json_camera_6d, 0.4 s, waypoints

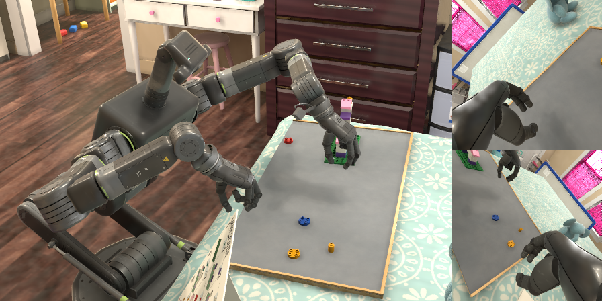R 29 129 1412, 7 88 48, 98 -15 13, 28, tips 15 25 124, 24 68 126, 6 68 125, -10 40 66, -21 39 60. L 315 30 1669, 5 87 50, -87 -21 45, 29, tips 15 -24 124, 24 -68 126, 6 -69 125, -10 -40 66, -21 -39 59. Base. Camera 1000, -5 -87 -49
{"right": {"position": [0.029, 0.129, 1.412], "rotation": [-0.187, -0.457, 0.870, 0.980, -0.147, 0.133], "gripper": 0.028, "thumb": [0.015, 0.025, 0.124], "index": [0.024, 0.068, 0.126], "middle": [0.006, 0.068, 0.125], "ring": [-0.010, 0.040, 0.066], "little": [-0.021, 0.039, 0.060]}, "left": {"position": [0.315, 0.030, 1.669], "rotation": [-0.491, 0.454, -0.744, -0.870, -0.205, 0.448], "gripper": 0.029, "thumb": [0.015, -0.024, 0.124], "index": [0.024, -0.068, 0.126], "middle": [0.006, -0.069, 0.125], "ring": [-0.010, -0.040, 0.066], "little": [-0.021, -0.039, 0.059]}, "base": [0.000, 0.000, 0.000]}

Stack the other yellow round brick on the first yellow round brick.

{"right": {"position": [0.028, 0.130, 1.412], "rotation": [-0.187, -0.457, 0.870, 0.980, -0.147, 0.134], "gripper": 0.028, "thumb": [0.015, 0.025, 0.124], "index": [0.024, 0.068, 0.126], "middle": [0.006, 0.068, 0.125], "ring": [-0.010, 0.040, 0.065], "little": [-0.021, 0.039, 0.060]}, "left": {"position": [0.279, 0.147, 1.550], "rotation": [-0.593, 0.423, -0.685, -0.803, -0.253, 0.539], "gripper": 0.029, "thumb": [0.015, -0.024, 0.124], "index": [0.024, -0.068, 0.126], "middle": [0.006, -0.069, 0.125], "ring": [-0.010, -0.040, 0.066], "little": [-0.021, -0.039, 0.060]}, "base": [0.000, 0.000, 0.000]}
